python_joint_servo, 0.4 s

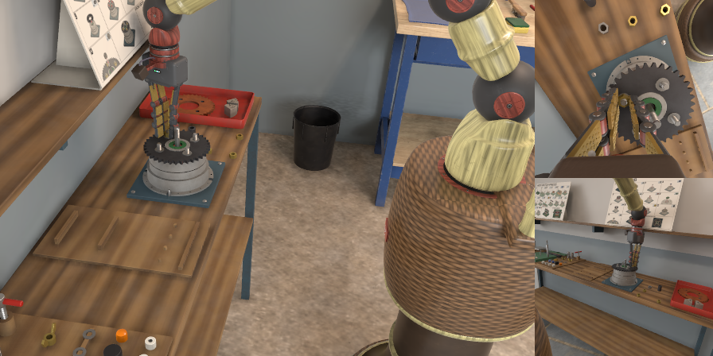R joints 7 36 23 65 2 57 104, 722 -46 122, 0 1 -100, -92 39 1, 16. Torso joints 246. Base. Camera 373 1166 800, 7 -84 -54, -99 -12 6
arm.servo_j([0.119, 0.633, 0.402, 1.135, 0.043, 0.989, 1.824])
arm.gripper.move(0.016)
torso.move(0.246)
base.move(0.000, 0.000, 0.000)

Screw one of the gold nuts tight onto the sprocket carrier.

arm.servo_j([0.119, 0.629, 0.405, 1.139, 0.043, 0.984, 1.823])
arm.gripper.move(0.032)
